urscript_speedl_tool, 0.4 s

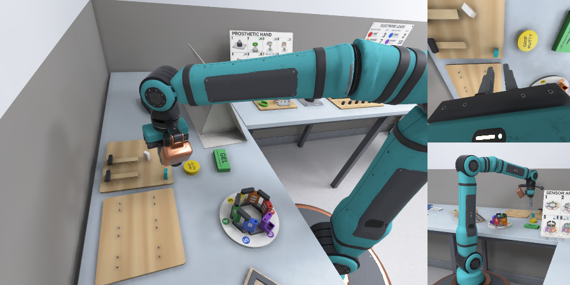R -89 461 449, 1 100 0, 89 0 46, 21. Camera 1353, 7 65 76, 99 -10 0

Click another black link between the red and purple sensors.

speedl(in_tool([0.173, -0.197, 0.011, 0.00, 0.00, 0.28]), a=5)
rq_move(206)
